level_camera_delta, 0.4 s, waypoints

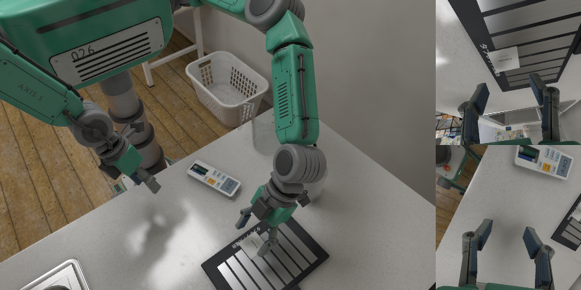R -202 627 409, 30 95 -2, 78 -26 -57, 51. L 42 670 287, -39 88 -27, 57 0 -82, 65. Base. Camera 729, -4 77 64, 100 5 0

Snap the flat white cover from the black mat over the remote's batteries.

R500500500500500500500 L499541498500500500494 B500500500
